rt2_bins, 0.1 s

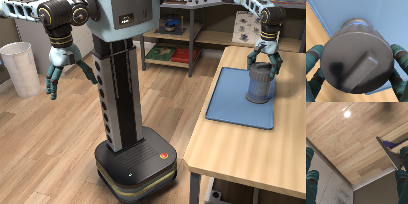R 408 -414 291, 0 0 -100, 0 100 0, 112, tips 19 -66 131, 19 66 131, -19 66 131, -19 -66 131. L 555 330 146, 0 0 -100, -99 -15 0, 84, tips 20 50 131, 19 -50 131, -19 -52 132, -19 52 132. Base. Camera 1186 -647 752, -68 46 -57, 58 81 -4

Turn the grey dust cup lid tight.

0 128 128 128 128 128 128 0 128 128 128 128 128 128 128 128 128 128 128 128 128 128 128 128 128 128 97 128 128 128 128 128 128 128 128 128 128 128 128 128 128 128
